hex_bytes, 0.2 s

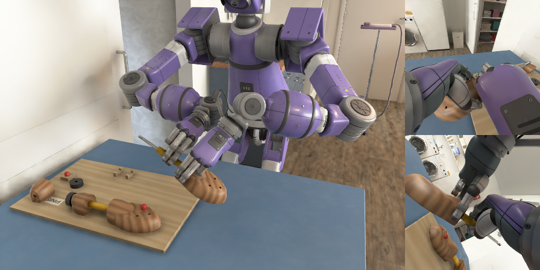R -90 403 744, -65 61 -45, 3 -57 -82, 7, tips 14 36 123, 24 58 124, 7 58 124, -10 43 56. L -44 421 726, -51 81 29, 42 -6 91, 55, tips 15 -11 124, 23 -79 125, 6 -82 126, -10 -43 55. Base. Camera 559, 0 41 91, 100 1 0

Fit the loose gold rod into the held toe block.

8087FE7F691E8177D1FEF80080080080080080080080080080080080080080080080080080097D800800800800800800800800800800800800800800800
